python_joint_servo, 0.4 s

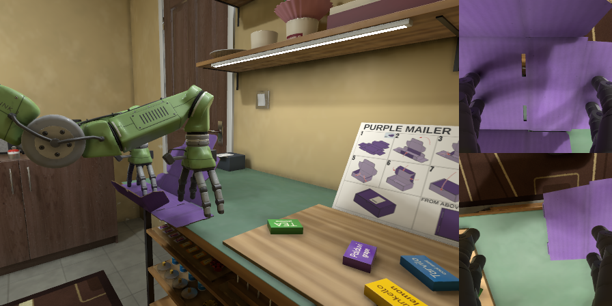R joints 6 1 39 71 54 -143 -36, 513 -257 901, 0 -4 -100, 8 100 -4, 126, tips 19 -74 147, 18 75 147, -18 74 146, -18 -74 147. L joints -11 2 28 75 49 -133 -29, 502 116 855, 0 0 -100, -2 100 0, 126, tips 18 74 147, 18 -74 147, -18 -74 147, -18 74 147. Torso joints 762. Base. Camera 159 -803 1136, 63 76 -16, 77 -64 1
right.servo_j([0.109, 0.014, 0.676, 1.239, 0.934, -2.497, -0.633])
right.gripper.move(0.126)
right.move_thumb(0.019, -0.074, 0.147)
right.move_index(0.018, 0.075, 0.147)
right.move_middle(-0.018, 0.074, 0.146)
right.move_ring(-0.018, -0.074, 0.147)
left.servo_j([-0.191, 0.042, 0.497, 1.301, 0.858, -2.326, -0.499])
left.gripper.move(0.126)
left.move_thumb(0.018, 0.074, 0.147)
left.move_index(0.018, -0.074, 0.147)
left.move_middle(-0.018, -0.074, 0.147)
left.move_ring(-0.018, 0.074, 0.147)
torso.move(0.762)
base.move(0.000, 0.000, 0.000)

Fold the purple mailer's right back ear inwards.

right.servo_j([0.109, 0.218, 0.576, 1.058, 0.813, -2.338, -0.447])
right.move_index(0.018, 0.074, 0.147)
right.move_ring(-0.018, -0.074, 0.146)
left.servo_j([-0.193, 0.041, 0.499, 1.299, 0.860, -2.331, -0.497])
left.move_index(0.018, -0.072, 0.147)
left.move_ring(-0.018, 0.073, 0.147)
torso.move(0.760)
